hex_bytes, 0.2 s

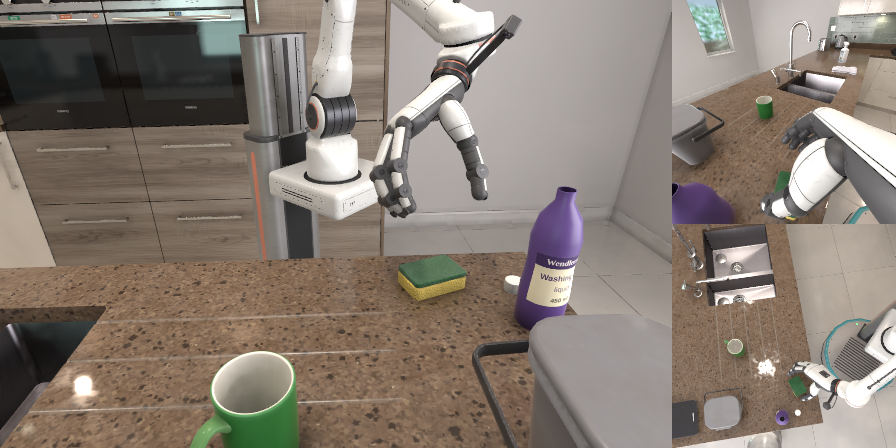R 152 235 568, 20 82 -53, -95 3 -32, 100, tips 21 6 177, 30 127 178, 6 127 178, -18 128 173, -39 130 154. Camera 1310, -1 44 90, 100 2 0

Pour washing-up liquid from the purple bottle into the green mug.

8F86318C681A8F0784444800800800800800800800800800800800800800800800
